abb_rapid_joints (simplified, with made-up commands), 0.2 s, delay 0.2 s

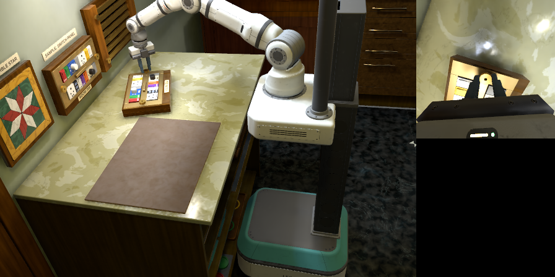R joints 18 63 56 -1 60 -150, 741 -223 71, 0 -1 -100, -74 -67 0, 26. Torso joints 580. Base. Camera -88 1347 940, 27 -75 -60, -96 -26 -9
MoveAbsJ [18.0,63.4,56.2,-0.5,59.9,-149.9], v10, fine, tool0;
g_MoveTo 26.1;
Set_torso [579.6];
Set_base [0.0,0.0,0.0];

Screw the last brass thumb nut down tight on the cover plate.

MoveAbsJ [18.1,63.2,56.7,-0.2,59.6,-94.9], v10, fine, tool0;
g_MoveTo 1.5;
Set_base [0.1,0.0,0.0];
